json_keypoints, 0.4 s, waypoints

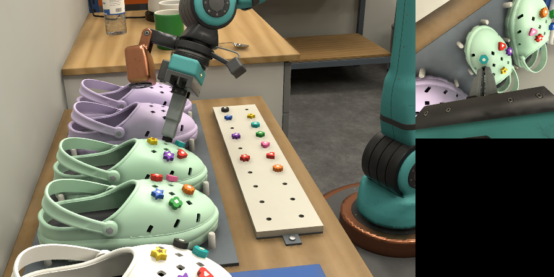R 511 450 89, 22 48 -85, -10 88 46, 4. Camera 264 1239 446, 20 -89 -41, -98 -21 -3
{"arm": {"points": [484.6, 393.2, 191.4, 512.6, 439.5, 83.5, 510.1, 461.0, 94.9]}}

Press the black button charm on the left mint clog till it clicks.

{"arm": {"points": [481.1, 373.9, 217.0, 506.7, 414.8, 106.3, 504.0, 439.3, 118.1]}}
